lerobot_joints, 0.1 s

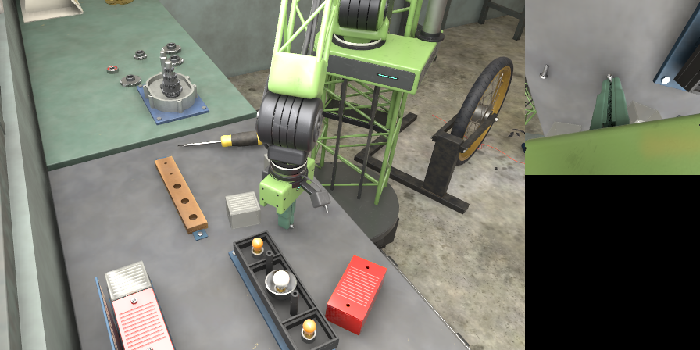R joints -10 45 105 0 30 -74, 842 130 924, 0 0 -100, 99 -12 0, 2. Torso joints 706. Base. Camera 1406 380 1566, -68 -36 -64, -47 88 0
{"j1.pos": -9.5, "j2.pos": 45.1, "j3.pos": 104.8, "j4.pos": -0.2, "j5.pos": 30.0, "j6.pos": -73.6, "grip.pos": 2, "t1.pos": 706.1, "forward.pos": 0.0, "left.pos": 0.0, "turn_left.pos": 0.0}

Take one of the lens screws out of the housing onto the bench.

{"j1.pos": -9.5, "j2.pos": 45.0, "j3.pos": 104.8, "j4.pos": -0.2, "j5.pos": 30.0, "j6.pos": -73.6, "grip.pos": 16, "t1.pos": 706.2, "forward.pos": -0.1, "left.pos": 0.0, "turn_left.pos": 0.0}
